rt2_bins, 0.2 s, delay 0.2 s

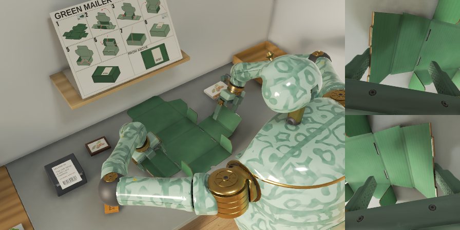R 514 -200 831, 1 37 -93, 0 -93 -37, 99. L 517 177 829, 0 -36 -93, 0 -93 36, 99. Base. Camera -270 685 1982, 56 -44 -70, -62 -78 -2

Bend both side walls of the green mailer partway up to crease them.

0 128 128 128 128 126 128 118 128 128 128 128 128 128 119 128 128 128
